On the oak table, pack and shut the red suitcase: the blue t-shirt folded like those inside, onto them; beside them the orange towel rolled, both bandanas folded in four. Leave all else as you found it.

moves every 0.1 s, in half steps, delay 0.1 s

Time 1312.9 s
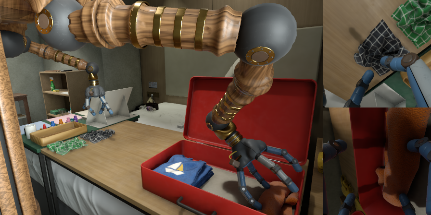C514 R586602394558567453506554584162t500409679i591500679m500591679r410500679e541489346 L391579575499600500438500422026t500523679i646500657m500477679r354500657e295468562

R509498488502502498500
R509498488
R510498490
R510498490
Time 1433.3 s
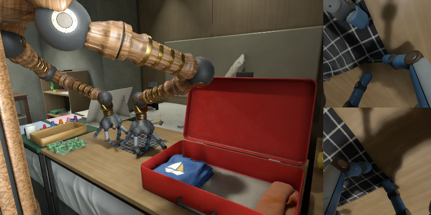C514 R468619508500600500453500412039t500471679i646500657m500529679r356500660e530511433 L422618546508598519463521409038t500528678i646500657m500470679r354500658e325512566

R495502476 L491508474
R495502476 L493508474
R495502476 L493508476t500514505
R495502478m500505502 L493508478
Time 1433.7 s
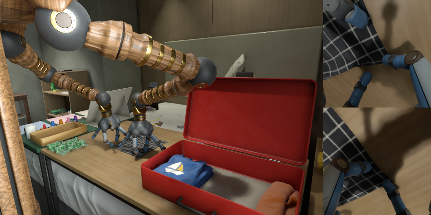C514 R467619504500600500453500412040t500470679i646500657m500529679r356500660e531511431 L421618541508598519463520409038t500528678i646500657m500470679r354500658e325513565

R497502482 L495506482
R497502486 L495506486
L497508488
Lt500513504
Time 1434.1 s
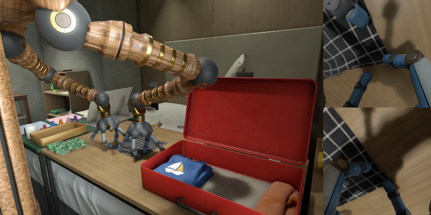C514 R466619501500600500453500412040t500470679i646500657m500529679r356500660e532512429 L420618539508598519463520409039t500529679i646500657m500470679r354500658e324514565

R500502496
Rm500505502
hold
Rt500501500
L498506496t500512504
Rm501505502 L498504496500504500500
R500504498500498500500t500500499 L500504494500506500500t500511504
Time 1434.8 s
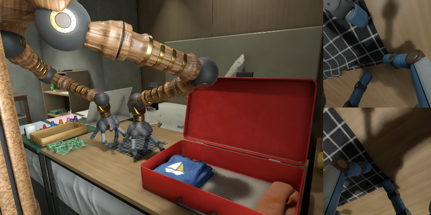C514 R466619501500600500453500412039t500471679i646500657m500530679r356500660e532512429 L420618539508598519463520409041t500531678i646500657m500470679r354500658e324514565

R500502500500496500500m501506502 L500504494500508502500
R500502500502496498500 L502504496500512502500t500508504
R500502498502494498500t500500501 L502504496498514502500
R500504498500494500500t500499501m500502501r498500498 L502504496498514502500t500506503
